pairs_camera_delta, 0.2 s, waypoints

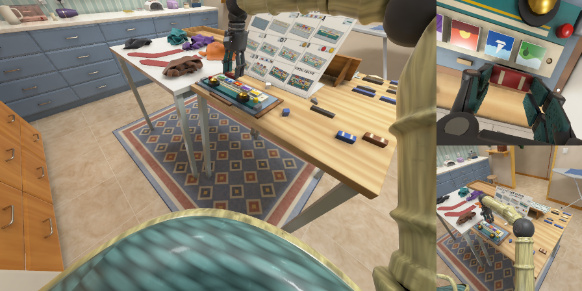R 68 -338 663, 0 67 74, -67 -55 50, 61. Base. Camera 1135, 0 -67 -74

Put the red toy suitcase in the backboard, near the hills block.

position x=+1 y=+1 z=+1 rotation rx=+0.1 ry=-0.3 rz=-0.4 grip=-10 | base forward=+0 left=+0 turn_left=+0.0
